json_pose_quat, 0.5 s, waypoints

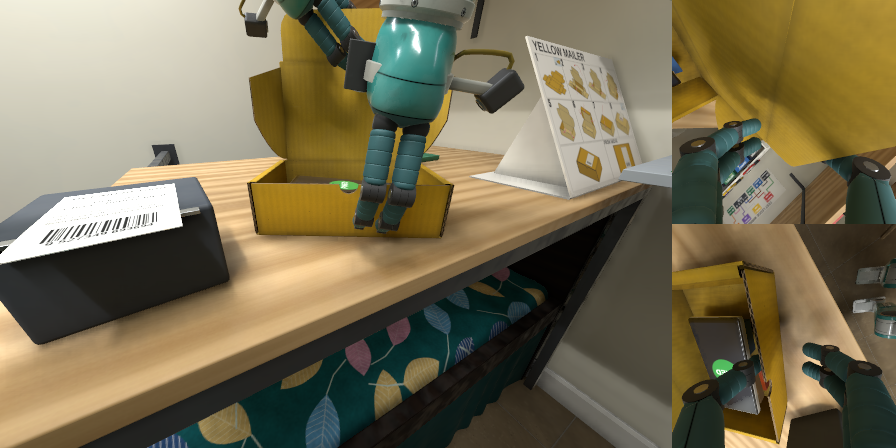R 430 -38 893, 24 13 -96, -97 7 -24, 39, tips 0 -29 145, 12 28 147, -12 28 146. L 593 -32 1070, 58 -71 -41, 67 13 73, 50, tips 0 34 146, 12 -33 146, -12 -33 147. Base. Head 0 25. Camera 193 0 977, 91 0 -42, 0 -100 0
{"right": {"position": [0.430, -0.038, 0.893], "rotation": [0.135, -0.681, 0.719, -0.037], "gripper": 0.039, "thumb": [0.000, -0.029, 0.145], "index": [0.012, 0.028, 0.147], "middle": [-0.012, 0.028, 0.146]}, "left": {"position": [0.593, -0.032, 1.070], "rotation": [0.544, 0.661, 0.516, 0.010], "gripper": 0.050, "thumb": [0.000, 0.034, 0.146], "index": [0.012, -0.033, 0.146], "middle": [-0.012, -0.033, 0.147]}, "base": [0.000, 0.000, 0.000], "head": [0.001, 0.437]}

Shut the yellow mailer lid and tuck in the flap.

{"right": {"gripper": 0.040, "thumb": [0.000, -0.028, 0.145], "index": [0.012, 0.028, 0.146]}, "left": {"position": [0.588, -0.024, 1.066], "rotation": [0.534, 0.745, 0.383, 0.112], "index": [0.012, -0.033, 0.147]}}
